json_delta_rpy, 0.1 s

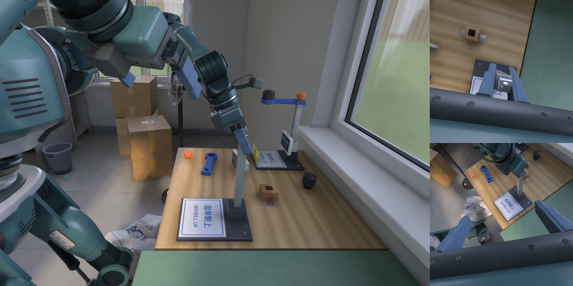R 379 -132 409, 30 68 -67, 90 -43 -3, 110. L 555 40 230, 46 0 -89, 0 -100 0, 20. Base. Camera 446 -510 478, 5 92 -40, 100 -4 4

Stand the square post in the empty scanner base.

{"left": {"position": {"x": 0.2, "y": 0.3, "z": -4.9}, "rotation": {"roll": -0.1, "pitch": 0.1, "yaw": 0.0}, "grip": 0.00}}
